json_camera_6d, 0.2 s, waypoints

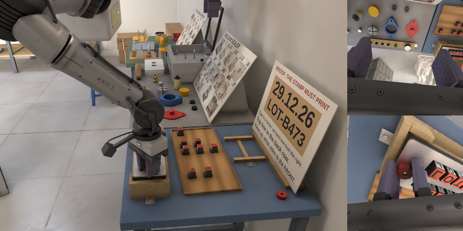R -64 135 730, 0 88 48, -68 -34 64, 22. L 136 -380 1026, 0 88 48, 3 47 -88, 94. Base. Camera 546, 0 -88 -48
{"right": {"position": [-0.064, 0.135, 0.730], "rotation": [-0.730, 0.327, -0.600, -0.683, -0.345, 0.644], "gripper": 0.022}, "left": {"position": [0.136, -0.380, 1.026], "rotation": [0.999, -0.018, 0.027, 0.032, 0.475, -0.879], "gripper": 0.094}, "base": [0.000, 0.000, 0.000]}

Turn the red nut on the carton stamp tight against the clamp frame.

{"right": {"position": [-0.064, 0.135, 0.730], "rotation": [-0.733, 0.326, -0.597, -0.680, -0.346, 0.646], "gripper": 0.032}, "left": {"position": [0.136, -0.380, 1.026], "rotation": [0.999, -0.018, 0.027, 0.032, 0.475, -0.879], "gripper": 0.094}, "base": [0.000, 0.000, 0.000]}
